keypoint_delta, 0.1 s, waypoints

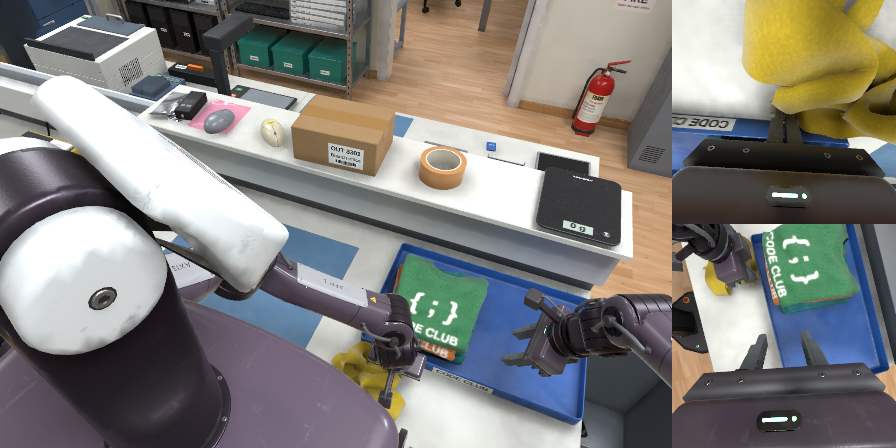R 326 779 436, -32 88 36, 55 -14 83, 48. L 130 959 491, 14 94 32, -92 0 40, 2. Base. Camera 975, -1 72 70, 100 1 0

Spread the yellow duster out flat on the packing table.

R500500501 L499502500494500502502500498 B500500500
